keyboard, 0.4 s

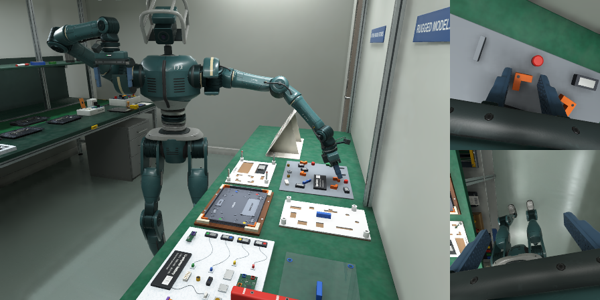R -425 151 1235, 0 100 0, -100 0 3, 110. L 530 575 1355, 39 92 -6, -13 -1 -99, 40. Base. Camera 616, 0 32 95, 100 0 0

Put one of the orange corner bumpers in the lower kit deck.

L> d1 f4 w1
